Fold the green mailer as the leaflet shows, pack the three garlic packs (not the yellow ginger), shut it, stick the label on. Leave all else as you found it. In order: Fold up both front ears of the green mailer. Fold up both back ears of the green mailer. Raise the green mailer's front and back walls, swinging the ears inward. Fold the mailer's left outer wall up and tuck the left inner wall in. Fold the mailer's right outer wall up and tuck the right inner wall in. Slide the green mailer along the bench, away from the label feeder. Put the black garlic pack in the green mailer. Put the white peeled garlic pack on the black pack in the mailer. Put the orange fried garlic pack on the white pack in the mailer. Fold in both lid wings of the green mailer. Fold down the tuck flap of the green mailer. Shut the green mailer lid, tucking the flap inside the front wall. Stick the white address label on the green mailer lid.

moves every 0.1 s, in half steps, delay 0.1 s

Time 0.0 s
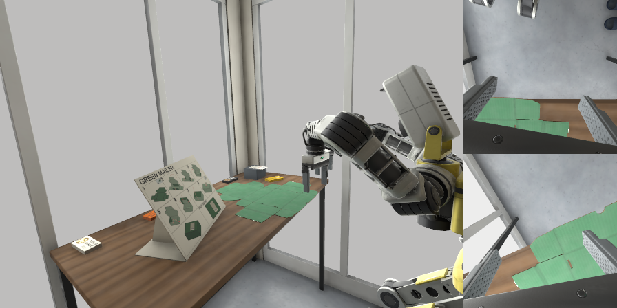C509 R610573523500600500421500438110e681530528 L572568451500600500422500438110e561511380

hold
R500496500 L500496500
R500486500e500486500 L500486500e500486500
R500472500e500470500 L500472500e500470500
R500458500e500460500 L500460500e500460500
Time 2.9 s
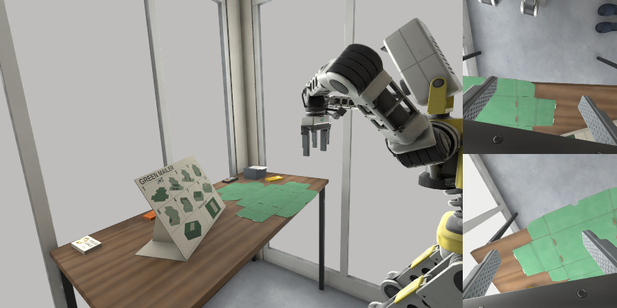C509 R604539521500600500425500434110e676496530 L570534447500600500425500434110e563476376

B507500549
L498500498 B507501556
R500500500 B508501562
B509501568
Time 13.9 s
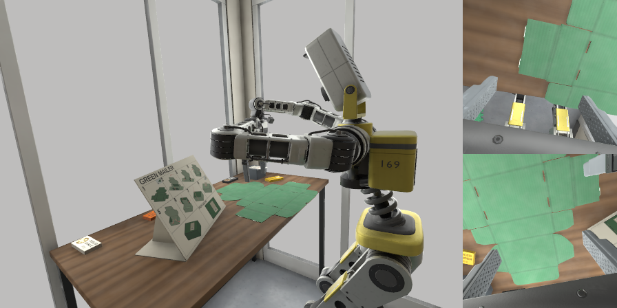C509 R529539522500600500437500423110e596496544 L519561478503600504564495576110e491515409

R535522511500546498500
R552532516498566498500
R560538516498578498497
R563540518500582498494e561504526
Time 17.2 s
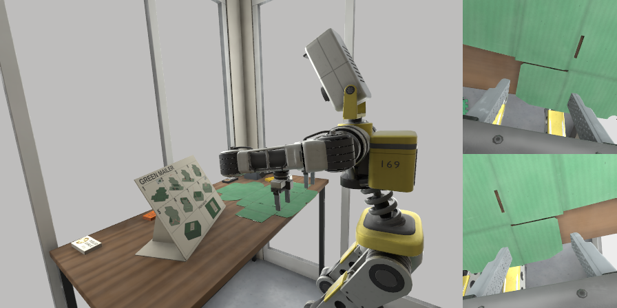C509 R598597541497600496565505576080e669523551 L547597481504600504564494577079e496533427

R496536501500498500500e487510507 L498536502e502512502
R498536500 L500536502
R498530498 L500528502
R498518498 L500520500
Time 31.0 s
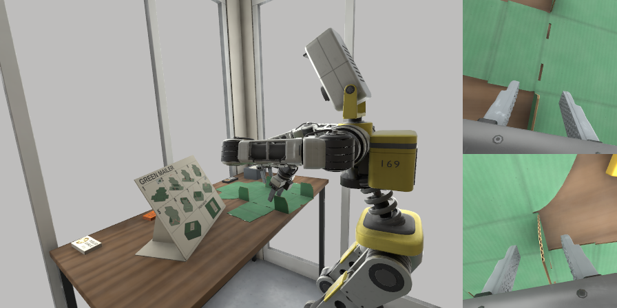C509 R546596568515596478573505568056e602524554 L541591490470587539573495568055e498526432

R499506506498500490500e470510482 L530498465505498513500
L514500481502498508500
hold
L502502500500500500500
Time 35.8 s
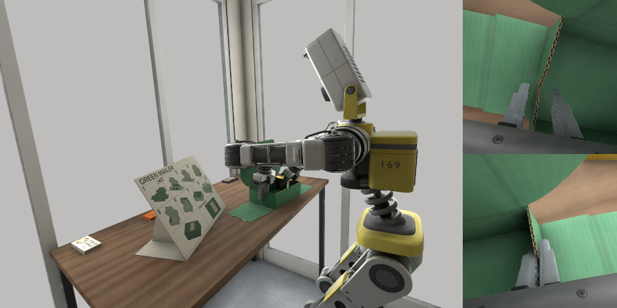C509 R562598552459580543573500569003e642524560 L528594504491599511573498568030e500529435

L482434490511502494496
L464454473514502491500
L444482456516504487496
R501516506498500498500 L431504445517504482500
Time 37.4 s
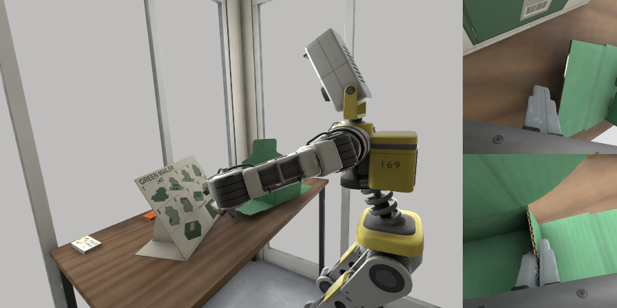C509 R563598552454580538572509568003e648525559 L493603475527585546569450552000e493539381

hold
hold
hold
R499516504500500498504 L511498512
L521492520
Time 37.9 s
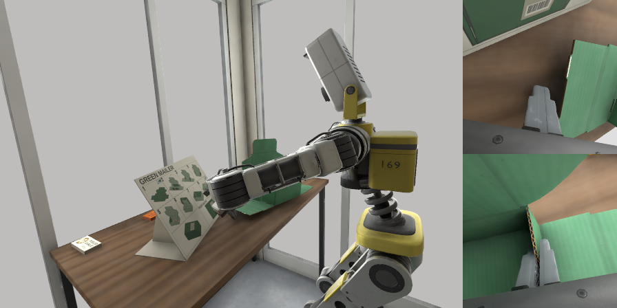C509 R563598552454580538572509568003e648525559 L493603475526585545569451553000e493540381

L521480520
L513468514
R501516504500500498500 L511456514
L516448519
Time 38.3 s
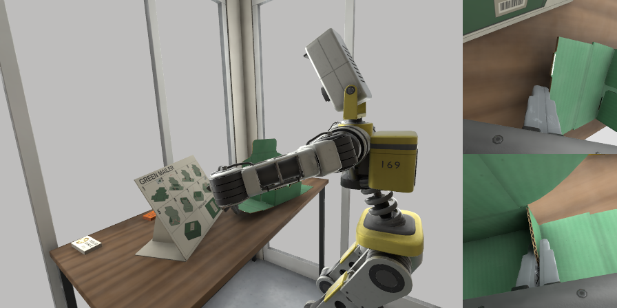C509 R562598552454580539573508568003e648525559 L497598478526585545569451553000e493539383

R498516502503500495500 L523444524
R498516502505500493500 L531442530500500498512
R498516502505500493500 L538438537502500502500
R499516504505500495500 L544436546505500505528
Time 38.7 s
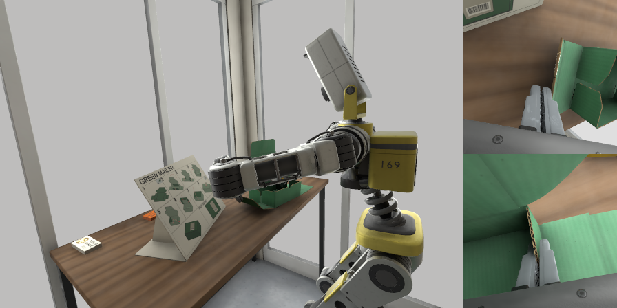C509 R562598552457581541573504568003e645525559 L502586483526585546569451553012e492535385

R499516504503500495500 L549446551507500505500
R501516504503500495500 L554460556507502505515
L557476560507502507500e496482558
L558490562507500507510
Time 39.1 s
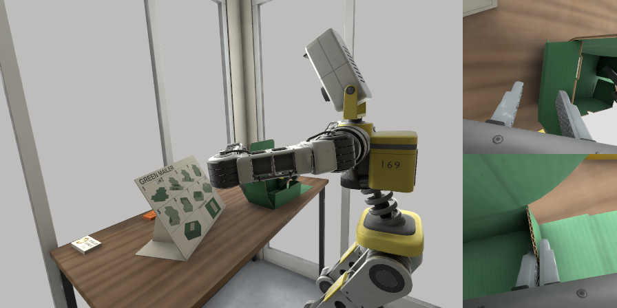C509 R562598552459580543573500568003e643525560 L513575494522584550571451550045e490531394

L547506558507500505500
L533518552509502502508
L524528546511502502500
L523532542511502502506
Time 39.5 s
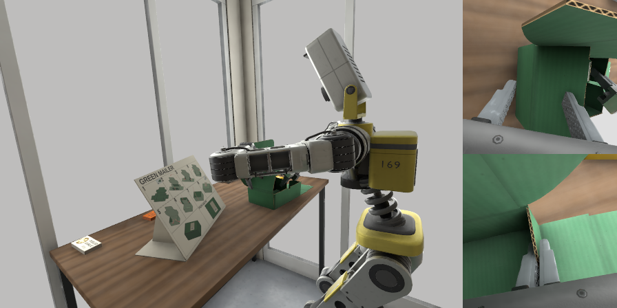C509 R562598552459581543573500568003e643524560 L522576505520581555573450546063e490530405

R501516504 L532538534502498508500
L538540525489492515500
L528532519475486526500
L509524514465482536497
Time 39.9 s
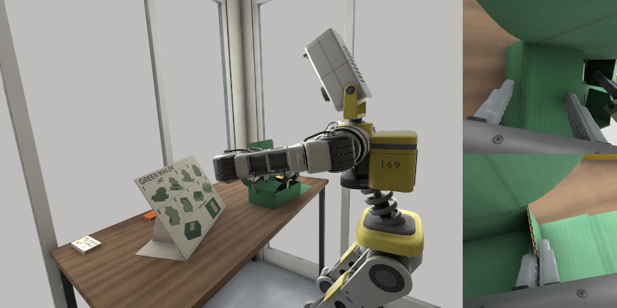C509 R562598552459581543573500568003e642524560 L529584511512584553575457550069e492534415

L496518511461480541500
L489520508463480540495
L489526504473486528500
L491534504487492515493
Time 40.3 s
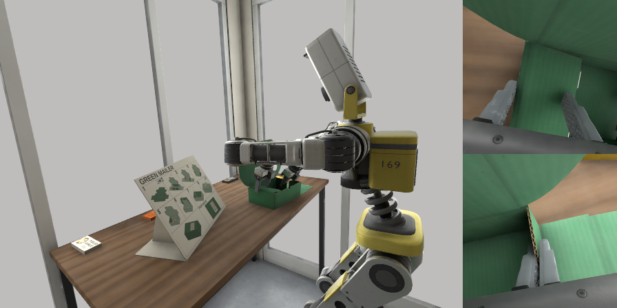C509 R562598552459580543573500568003e642524560 L529588513481594529574494567061e499527435

L489542498
L491546496498500500493
L485542489493498506500e503508504
L483536485486494513493
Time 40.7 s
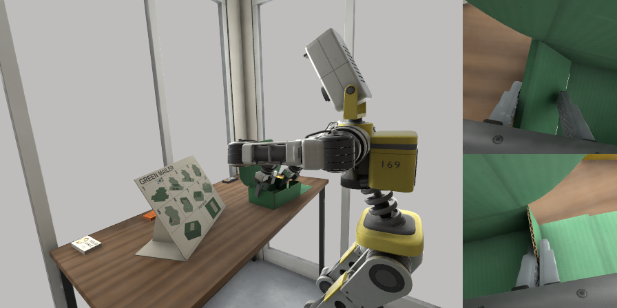C509 R562598552460581543573500568003e642524560 L527595512476594524573501569048e502529439

L485522487485492515500
L490512490486492513493
L493506493
L495504497502500498493
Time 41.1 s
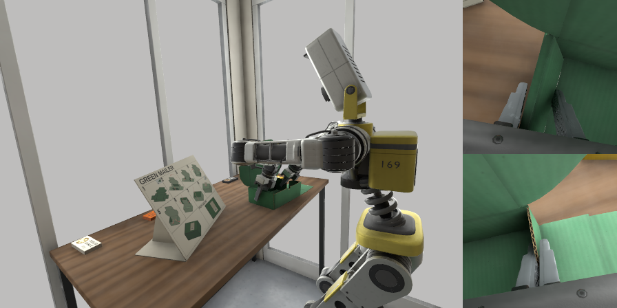C509 R562598552459580543573500568003e642524560 L524599510466593514568514572035e505529444

R501516504500498498500 L493502497507504493500
L496502499509506492493
L496500499509504492500
L496500499508504490493
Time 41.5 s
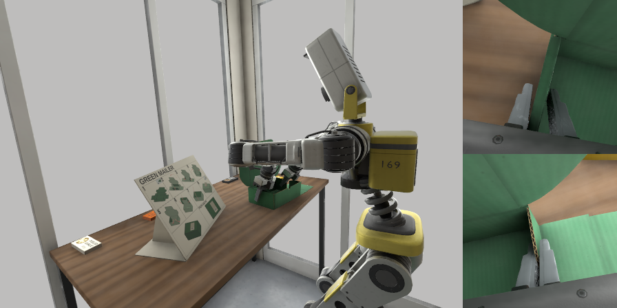C509 R562598552459580543573500568003e643524560 L523599509471594520571507570021e503529440

L496500501507504493500
L498500500505504495494
L498500502503502495500
L498502500502500498497
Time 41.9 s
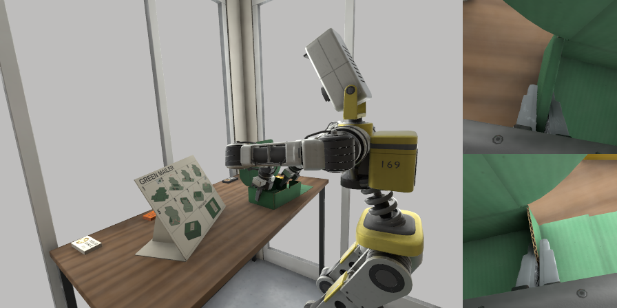C509 R562598552459580543573500569003e643524560 L523599509476594525573500568009e500530436

hold
L498500500500500500500
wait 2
L498504500498498502500
L496508499495498505500
L493516497492496510500
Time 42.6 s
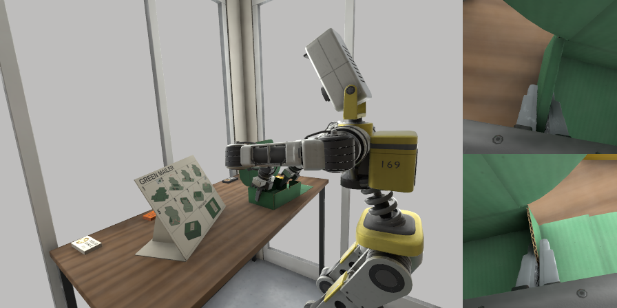C509 R562598552459581543573500569003e643524560 L523599509476594525573501569009e500530436

L491526498486494513500
L491536498486494513509
L491546498488494511500
L493552497490494510509
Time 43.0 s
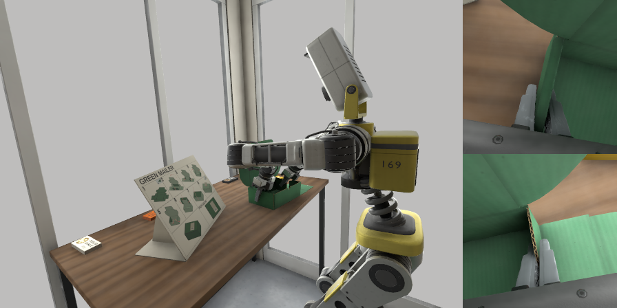C509 R562598552459581543573500569003e642524560 L523601509472594521572506569013e501530438

L495544497493496507509
L496542499
L496538499497498507509
hold
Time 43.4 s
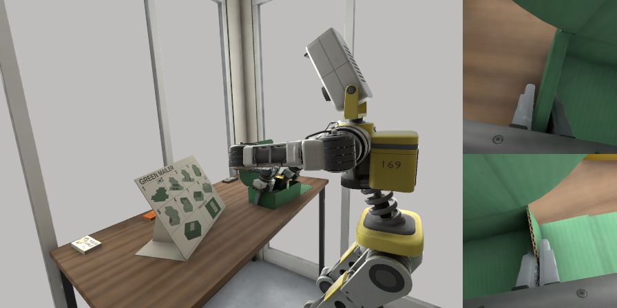C509 R562598552459580543573500569003e642524560 L523603509472594517571508570016e503532440

hold
L494522501
L494512501
L494510501
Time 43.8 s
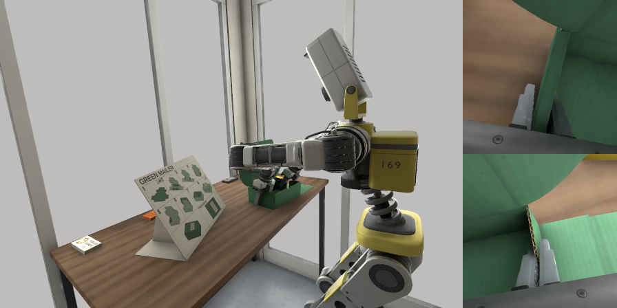C509 R562598552459580543573500569003e643524560 L523604508472595516571509569016e503532440

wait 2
L494514501
L494518501
L494524501
L494530501
L494534501
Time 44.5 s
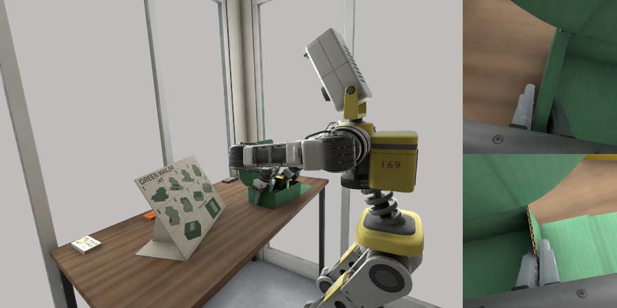C509 R562598552459580543573500569003e643524560 L523603509472594516571509569016e503532440

L494536501
L494536501
hold
hold
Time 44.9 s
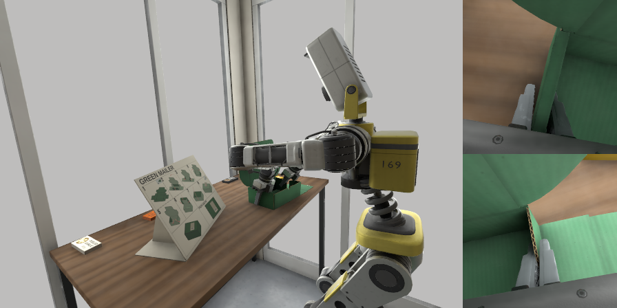C509 R562598552459580543573500569003e643524560 L523604508472595516571509569016e503532440

hold
hold
hold
hold
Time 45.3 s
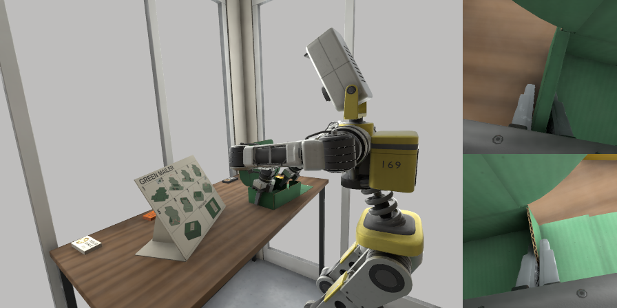C509 R562598552459580543573500569003e643524560 L523604508472595516571509569016e503532440

hold
hold
hold
L494522501
L494510501
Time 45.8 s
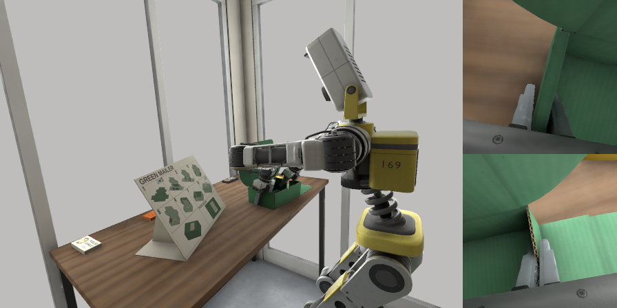C509 R562598552459580543573500569003e643524560 L523604508472595516571509569016e503532440

L494508501
hold
hold
L494514501
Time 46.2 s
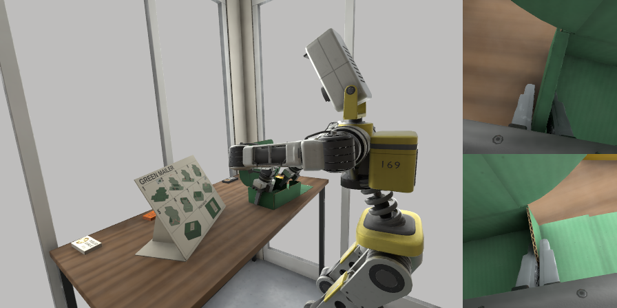C509 R562598552459580543573500569003e643524560 L523603509472594516571509569016e503532440

L494518501
L494524501
L494530501
L494534501
L494536501
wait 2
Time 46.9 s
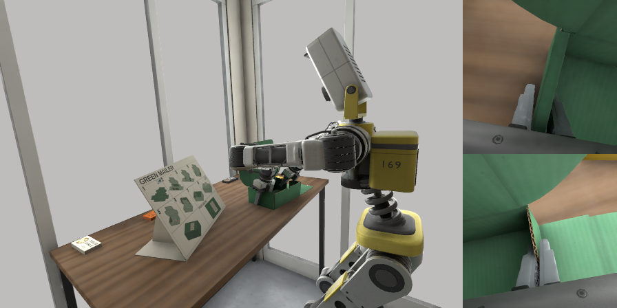C509 R562598552459580543573500569003e643524560 L523604509472595516571509569016e503532440

hold
hold
hold
hold
hold
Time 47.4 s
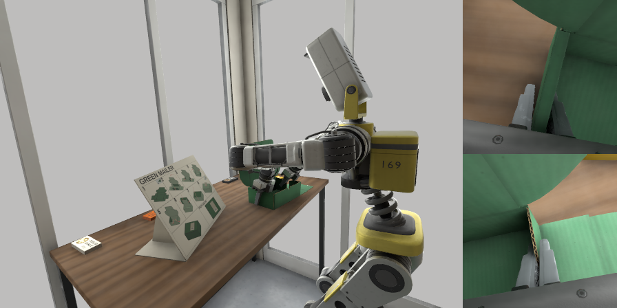C509 R562598552459580543573500569003e643524560 L523604508472595516571509569016e503532440

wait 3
L494522501
L494512501
L494508501
hold
